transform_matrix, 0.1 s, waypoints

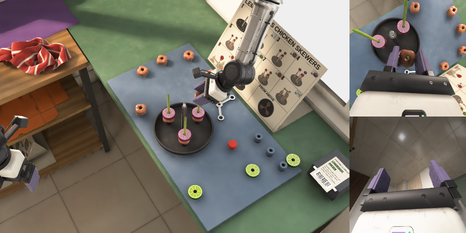R 598 20 396, 0 0 -100, 0 100 0, 94. L 146 419 180, 0 -64 -77, -100 0 0, 39. Base. Camera 917 436 1219, -54 -7 -84, -13 99 0
right matrix: -1.000 0.000 0.000 0.598 0.000 1.000 0.001 0.020 0.000 0.001 -1.000 0.396; gripper: 0.094
left matrix: 0.000 -1.000 -0.003 0.146 -0.765 0.002 -0.644 0.419 0.644 0.002 -0.765 0.180; gripper: 0.039
base: 0.000 0.000 0.000

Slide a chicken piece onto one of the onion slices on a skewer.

right matrix: -1.000 0.000 0.000 0.598 0.000 1.000 0.000 0.019 0.000 0.000 -1.000 0.396
left matrix: -0.019 -1.000 -0.017 0.146 -0.765 0.026 -0.644 0.419 0.644 0.000 -0.765 0.140; gripper: 0.032
base: 0.000 0.000 -0.001
